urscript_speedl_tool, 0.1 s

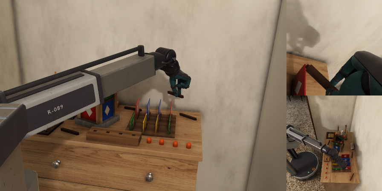R 168 384 1157, 7 99 8, 67 -11 74, 0, tips 16 41 122, 16 63 122, 7 33 71, -8 28 64, -17 31 56. Base. Camera 1492, 1 33 95, 100 -3 0

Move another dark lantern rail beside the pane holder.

speedl(in_tool([-0.134, 0.030, 0.126, -0.08, -0.08, 0.61]), a=5)
rq_move(255)
set_thumb([0.000, 0.000, 0.000])
set_index([0.000, 0.000, 0.000])
set_middle([0.000, 0.000, 0.000])
set_ring([0.000, 0.000, 0.000])
set_little([0.000, 0.000, 0.000])
set_base([0.000, 0.000, 0.00])
